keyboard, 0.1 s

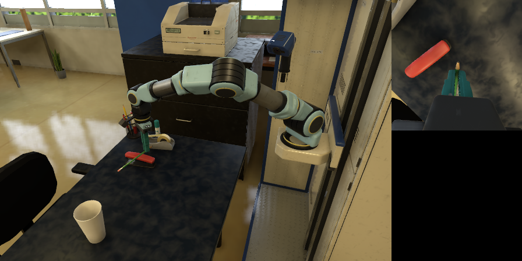R -232 643 901, -3 100 0, 56 2 -83, 6. Camera 783, -2 53 85, 100 4 0

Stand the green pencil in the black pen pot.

> a4 r10 w12 i2 q3 l2 x6
